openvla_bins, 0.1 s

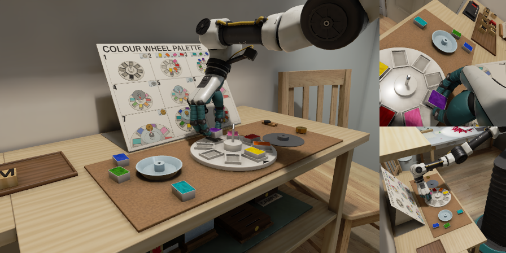R 57 5 690, 19 95 27, -79 31 -53, 24, tips 14 27 124, 23 66 125, 6 66 125, -10 42 57, -22 41 52. Base. Camera 256, -1 -96 -29

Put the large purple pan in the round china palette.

128 130 129 128 128 128 26 128 128 128 128 128 128 128 128 128 128 128 128 128 128 128 128 128 128
